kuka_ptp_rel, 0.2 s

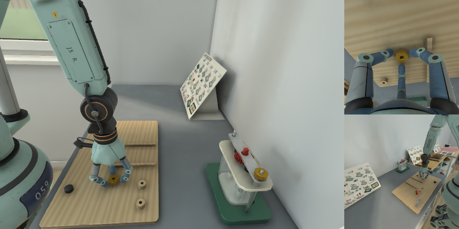R joints 0 23 140 0 12 -45, 310 -1 35, 1 0 -100, 70 71 0, 42, tips 0 -29 147, 25 14 146, -25 15 147. Torso joints 313. Base. Camera 439 -411 492, 9 86 -49, 100 -8 4

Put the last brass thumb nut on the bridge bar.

PTP_REL {A1 0.06, A2 1.04, A3 0.13, A4 -0.01, A5 -1.17, A6 -0.05}
GRIP(42.5)
